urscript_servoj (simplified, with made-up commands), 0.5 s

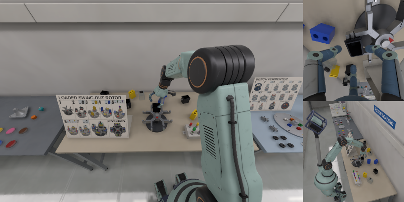R joints 4 27 92 16 50 -137, 533 12 132, 8 20 -98, -54 83 13, 67, tips 0 -42 146, 36 20 147, -36 20 146. Torso joints 255. Base. Camera 51 189 683, 66 -19 -73, -27 -96 0
servoj([0.0738, 0.4696, 1.6077, 0.2877, 0.8666, -2.3923])
rq_move(134)
set_thumb([0.000, -0.042, 0.146])
set_index([0.036, 0.020, 0.147])
set_middle([-0.036, 0.020, 0.146])
set_torso([0.255])
set_base([0.000, 0.000, 0.0000])

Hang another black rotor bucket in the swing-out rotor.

servoj([0.1290, 0.4361, 1.6346, 0.2702, 0.8081, -2.0588])
set_thumb([0.000, -0.041, 0.147])
set_index([0.037, 0.021, 0.147])
set_middle([-0.035, 0.021, 0.146])
